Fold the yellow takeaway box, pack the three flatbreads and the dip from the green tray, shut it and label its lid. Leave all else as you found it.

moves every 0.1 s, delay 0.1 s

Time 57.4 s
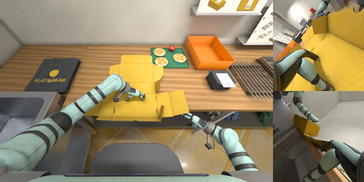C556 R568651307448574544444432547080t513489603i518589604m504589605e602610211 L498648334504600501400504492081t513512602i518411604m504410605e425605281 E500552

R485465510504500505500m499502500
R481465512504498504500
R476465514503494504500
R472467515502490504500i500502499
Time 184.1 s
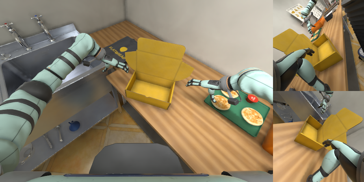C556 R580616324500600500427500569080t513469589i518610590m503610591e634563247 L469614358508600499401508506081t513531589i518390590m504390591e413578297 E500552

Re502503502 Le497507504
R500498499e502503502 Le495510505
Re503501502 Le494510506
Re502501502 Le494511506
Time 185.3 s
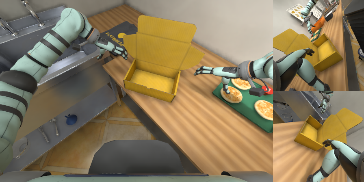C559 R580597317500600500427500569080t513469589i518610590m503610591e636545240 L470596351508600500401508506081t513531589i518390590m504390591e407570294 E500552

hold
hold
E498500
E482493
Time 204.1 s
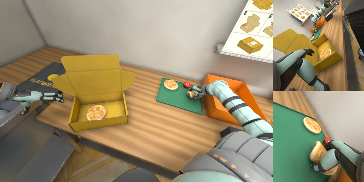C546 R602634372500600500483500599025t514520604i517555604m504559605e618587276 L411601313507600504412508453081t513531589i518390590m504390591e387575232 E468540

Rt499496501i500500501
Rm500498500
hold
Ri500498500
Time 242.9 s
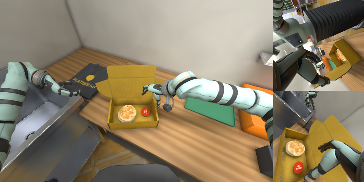C549 R521603327493599508431490572080t512493604i518586605m503585605e611570287 L434592337575547547447500585058t513496604i518425605m504426605e391592269 E499545

hold
hold
hold
hold
R515481501496510504500t500506500i500498500m501496500 L503498501
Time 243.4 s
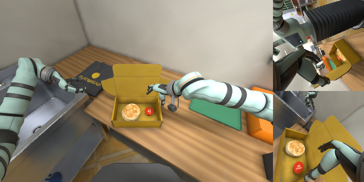C549 R522603326493599508433490573080t512493604i518586605m503585605e612570286 L435592338576547546448500585058t513496604i518425605m504426605e392592271 E500545

R528463504492521508500t500511500i500492500m501490500 L505497504500501501500
R529458512492524506500t500513500i500490499m500488500
R524460522494524502500t500513500i500490499m500488500 L502497500
R516463532496524498500t500506500i500490500m500495500
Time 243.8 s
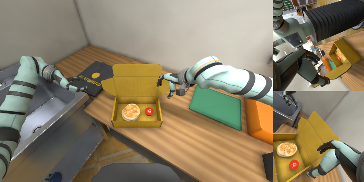C549 R533586332487599501461494592056t512505604i518575605m503574605e617556284 L437592339576547545449500586058t513496604i518425605m504426605e392591273 E500545

R509467539498523494500t500506500i500494500m500495500
R502473539499520493500t500504500i500497500m500499500
R496481535500517493500t501516498i499491499m500494499
R488492526501513494500t500501500i500499500m500499500
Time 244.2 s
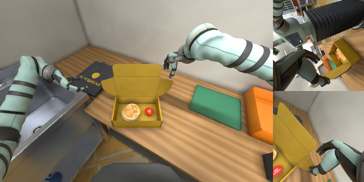C549 R535575349495600500491499600043t513513604i518568605m504570605e607546294 L437592339576547545449500586058t513496604i518425605m504426605e393591272 E500545

R481501516501508495500t501512498i500490499m500494499
R475509508501504497500t500493501i500503501m500500501
R472515502
R472518500
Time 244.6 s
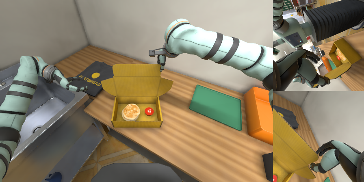C549 R525579354500600501499499600039t513515604i518566606m504567605e594546302 L437592339576547545449500586058t513496604i518425605m504426605e393591272 E500545

R473517499i500502500m500501500
R475515499
R479513499
R488507498
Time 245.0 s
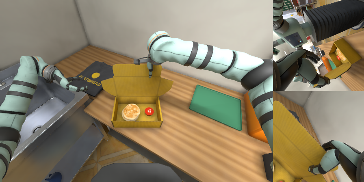C549 R514586354500600501499499600044t513511605i518568606m504568605e585550306 L437592339576547545449500586058t513496604i518425605m504426605e393591272 E500545

R497501498
hold
hold
hold
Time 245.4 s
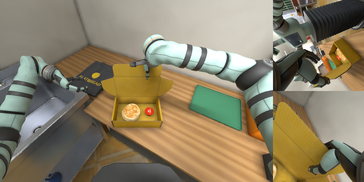C549 R513587354500600502499498600044t513511605i518568606m504568605e584550306 L437592339576547545449500586058t513496604i518425605m504426605e393591272 E500545

hold
L502499499
hold
L502498499
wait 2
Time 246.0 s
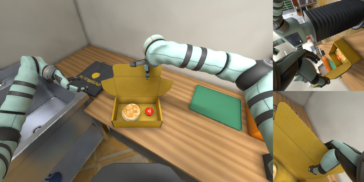C549 R513587354500600502499498600044t513511605i518568606m504568605e584550306 L437592339576547545449500586058t513496604i518425605m504426605e393591272 E500545

Rt500503500i500497500m500497500
Rt500506500i500495500m500495500
Ri500495500m500495500
Rt500505500i500494500m500495500
Rt500504500i500494500m500495500
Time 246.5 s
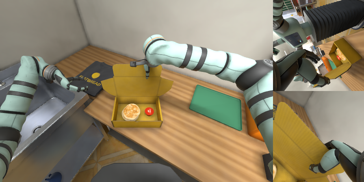C549 R513587354500600502499498600033t513516605i518563606m504563605e584550306 L437592339576547545449500586058t513496604i518425605m504426605e393591272 E500545

Rt500504500i500494500m500495500
Rt500504500i500494500m500495500
Rt500505500i500494500m500495500
Rt500505500i500494500m500495500
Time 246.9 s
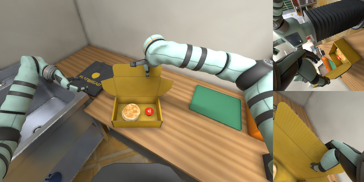C549 R513587354500600502499498600023t513521605i518555606m504557605e584550306 L437592339576547545449500586058t513496604i518425605m504426605e393591272 E500545

Rt500505500i500494500m500495500
Rt500505500i500494500m500495500
Rt500505500i500493500m500495500
Rt500505500i500493500m500495500
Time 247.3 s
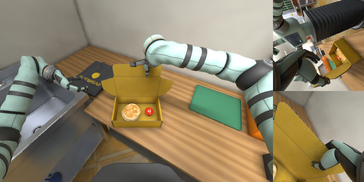C549 R513587354500600502499498600010t513526605i518548606m504551605e584550306 L437592339576547545449500586058t513496604i518425605m504426605e393591272 E500545

Rt500505500i500493500m500495500
Rt500505500m500495500
Rt499506500m500494500
Rt500505498i500495498m500499499
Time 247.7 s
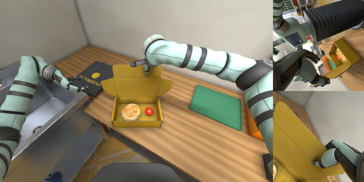C549 R513587354500600502499498600001t513530605i518543606m504545606e584550306 L437592339576547545449500586058t513496604i518425605m504426605e393591272 E500545

Rt501514495i499490496m500497498
Rt502522490i498484493m500495496
Rt503525488i498484492
Rt503526488i498483492m500495498
R501498499502500500500
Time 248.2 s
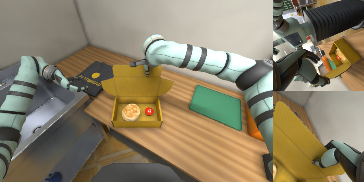C549 R513587354500600502499498600000t513532604i518541605m503542604e584550306 L437592339576547545449500586058t513496604i518425605m504426605e393591272 E500545

R501500499508500500500t503524489
R501501500515500500500m501495497
R501502500519500500500
R501503501520500500500
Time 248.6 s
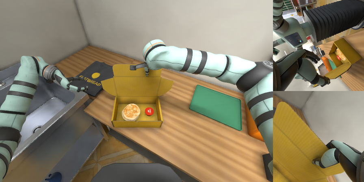C549 R513587355500599517499483599000t513532604i517541605m503542604e586553305 L437592339576547545449500586058t513496604i518425605m504426605e393591273 E500545

R501503502520500501500
R501504502519500500500
R501505503519500500500
R501507504520500500500
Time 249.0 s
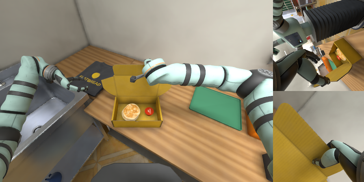C549 R512588357500590544499456590000t513532605i517541605m504542604e587559305 L437592340576547545449500586058t513496604i518425605m504426605e393591273 E500545

R501508504521499500500
R501509504520499500500
R501510505520500500500
R501511506520500500500e495515498
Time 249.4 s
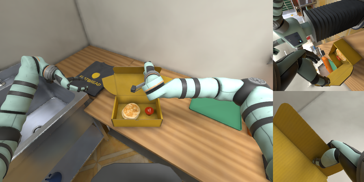C549 R512589360499573568499432573000t513533604i518542606m504543604e587567303 L437592340576547545449500586058t513496604i518425605m504426605e393591273 E500545

R501512507520500499500e493513499
R501512508520500500500
R501513507520500500500t503521490m500492496
R501514507519500500500
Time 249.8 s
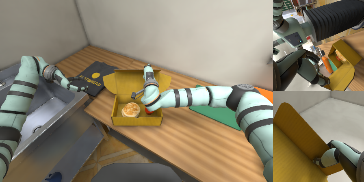C549 R512591363499549587500413549000t513534604i518544606m504545605e584573302 L437592340576547545449500586058t513496604i518425605m504426605e393591273 E500545

R501514507519500499500e487516498
R501515507519500499500e485516498
R501516508519500500500t503521490i498479490m501492496e483519497
R501516507517499500500
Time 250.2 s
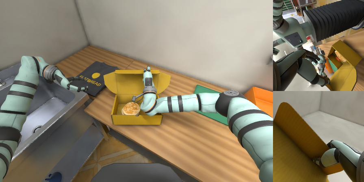C549 R512594367499521598500402521000t513535603i518545606m503545605e578580302 L437592340576547545449500586058t513496604i518425605m504426605e393591273 E500545

R501511503510499500500
R501506500503500500500
R501504498
hold
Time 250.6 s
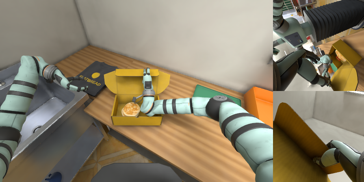C549 R512596369499508600500400508000t513536603i518546606m503546605e575583300 L437592340576547545449500586058t513496604i518425605m504426605e393591273 E500545

R501499499500500500500
R501499500
hold
hold
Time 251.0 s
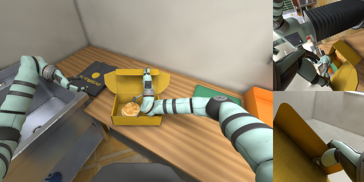C549 R512596369499507600501400507000t513536603i518545606m503546605e575583301 L437592340576547545449500586058t513496604i518425605m504426605e393591273 E500545

hold
R501498499500500500500
hold
hold
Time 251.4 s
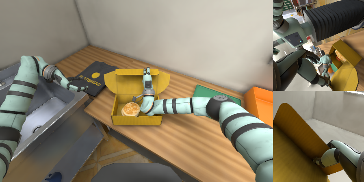C549 R512595369499507600501400507000t513535604i518544606m503545605e576582300 L437592339576547545449500586058t513496604i518425605m504426605e393591273 E500545

hold
R501499499
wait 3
Rt503519491i498483492m501494497
R501503499t501508497i499493497m500498499
R501507498499500500500t500499500i500501500m500501500
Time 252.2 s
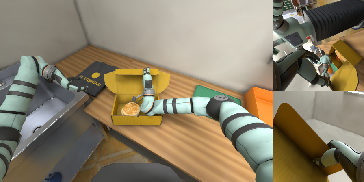C549 R512595369499507600501400507000t513535604i519545606m503546605e576583300 L437592339576547545449500586058t513496604i518425605m504426605e393591273 E500545

R501507498
Rt500496500i500499499m500499499
Rt500496501i499498499m500499499
Rt500494500i499500498m500501498
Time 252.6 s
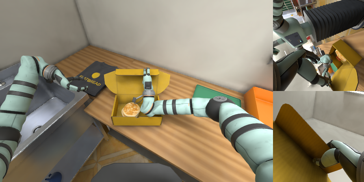C549 R512597369499508600501400508005t513533604i518551607m503551606e576583300 L437592340576547545449500586058t513496604i518425605m504426605e393591273 E500545

Rt500489501i499510499m500507498
Rt500484501i499516498m501512498
Rt500481501i500520496m501519498
Rt500475500i500523495m501519500
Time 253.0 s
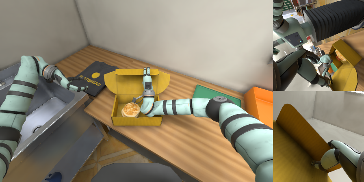C549 R512597368499508600501400508029t513522604i517565605m503562604e576584300 L437592339576547545449500586058t513496604i518425605m504426605e393591273 E500545

Rt500469498i500524495m500518501
Rt500466496i500524496m500514501
Rt500471494i500517497
Rt501480494i500508499m500504500
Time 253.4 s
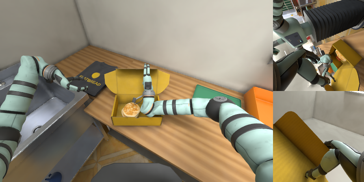C549 R512597368498509600501400509080t513490603i517594600m504582605e576584300 L437592340576547545449500586058t513496604i518425605m504426605e393591273 E500545

Rt500504501i500508496m500497500
Rt500524505i500499500m500493500
Rt500536505i500491503m500490500
Rt501534502i500488505m500490500
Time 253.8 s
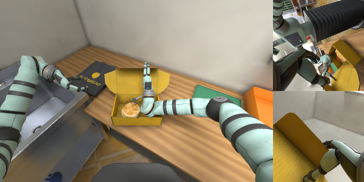C549 R512597368499509600500400509072t513502606i517596599m504579605e576584300 L437592340576547545449500586058t513496604i518425605m504426605e393591273 E500545

R501498498499500500500t501523499i500490504
R501497496496500499500t501513497i500491503m500493499
R502493492491500500500t499477499i501492504m500511500
R502488487485500500500t499473500i501493504m500514500
